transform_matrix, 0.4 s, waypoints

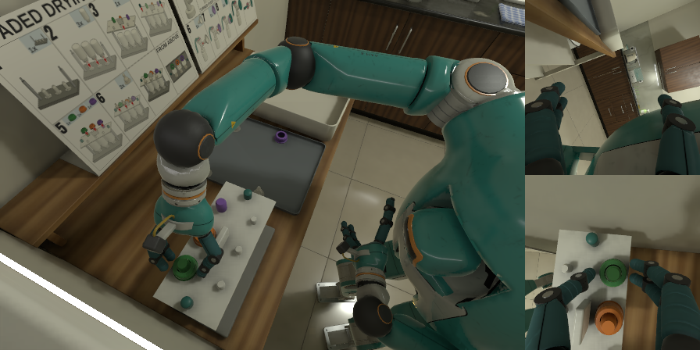R 578 -15 177, 15 40 -90, 94 -35 1, 48, tips 0 -33 145, 12 32 147, -12 32 147. L 159 -140 45, -31 -94 -12, -40 1 92, 126, tips 0 75 145, 12 -74 147, -12 -74 147. Base. Camera 472 116 630, -8 -56 -82, -100 8 4
right matrix: 0.310 0.938 0.154 0.578 0.848 -0.346 0.401 -0.015 0.430 0.006 -0.903 0.177; gripper: 0.048; thumb: 0.000 -0.033 0.145; index: 0.012 0.032 0.147; middle: -0.012 0.032 0.147
left matrix: 0.865 -0.396 -0.309 0.159 -0.332 0.011 -0.943 -0.140 0.377 0.918 -0.122 0.045; gripper: 0.126; thumb: 0.000 0.075 0.145; index: 0.012 -0.074 0.147; middle: -0.012 -0.074 0.147
base: 0.000 0.000 0.000

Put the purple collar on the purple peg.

right matrix: 0.310 0.938 0.154 0.576 0.848 -0.347 0.401 -0.037 0.430 0.006 -0.903 0.209; gripper: 0.053; thumb: 0.000 -0.036 0.146; index: 0.012 0.034 0.147; middle: -0.012 0.033 0.147
left matrix: 0.863 -0.403 -0.305 0.159 -0.326 0.018 -0.945 -0.140 0.386 0.915 -0.116 0.045
